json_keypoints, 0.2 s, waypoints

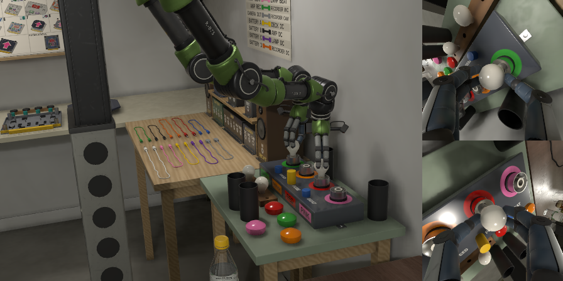R 567 -55 125, -20 -43 -88, -36 -81 47, 35, tips 0 -27 145, 12 25 146, -12 26 146. L 569 165 126, -36 -30 -88, 68 56 -47, 36, tips 0 27 145, 12 -26 146, -12 -25 147. Base. Camera -149 -1471 713, 24 92 -30, 96 -27 -6
{"right": {"points": [590.0, -3.1, 230.4, 576.5, -32.4, 111.6, 556.6, -77.1, 137.8], "thumb": [0.0, -27.2, 145.3], "index": [11.5, 25.0, 146.2], "middle": [-11.5, 25.8, 146.4]}, "left": {"points": [612.4, 201.2, 231.2, 587.6, 180.5, 112.3, 549.8, 149.0, 138.9], "thumb": [0.0, 27.3, 145.1], "index": [11.5, -26.3, 146.4], "middle": [-11.5, -25.2, 146.7]}, "base": [0.0, 0.0, 0.000]}

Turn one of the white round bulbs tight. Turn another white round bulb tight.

{"right": {"points": [615.0, -26.3, 230.6, 583.3, -47.2, 114.9, 552.5, -67.2, 134.4], "thumb": [0.0, -18.9, 143.3], "index": [11.5, 19.3, 144.6], "middle": [-11.5, 19.2, 145.2]}, "left": {"points": [626.0, 169.5, 231.5, 588.0, 164.5, 116.0, 552.1, 160.1, 135.3], "thumb": [0.0, 20.5, 143.3], "index": [11.5, -20.5, 145.2], "middle": [-11.5, -19.8, 145.3]}, "base": [-0.2, -0.1, 0.000]}
